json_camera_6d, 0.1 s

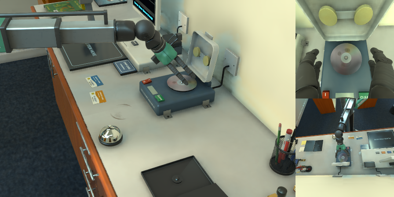R 127 -114 1405, 56 50 66, 39 54 -74, 126, tips 18 -74 147, 18 74 147, -18 74 147, -18 -74 147. Camera 841, 0 -81 -59
{"arm": {"position": [0.127, -0.114, 1.405], "rotation": [0.727, -0.677, -0.109, 0.393, 0.542, -0.743], "gripper": 0.126, "thumb": [0.018, -0.074, 0.147], "index": [0.018, 0.074, 0.147], "middle": [-0.018, 0.074, 0.147], "ring": [-0.018, -0.074, 0.147]}}

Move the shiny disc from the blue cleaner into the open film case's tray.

{"arm": {"position": [0.142, -0.116, 1.408], "rotation": [0.727, -0.678, -0.109, 0.393, 0.541, -0.743], "gripper": 0.126, "thumb": [0.018, -0.074, 0.147], "index": [0.018, 0.074, 0.147], "middle": [-0.018, 0.074, 0.147], "ring": [-0.018, -0.074, 0.147]}}
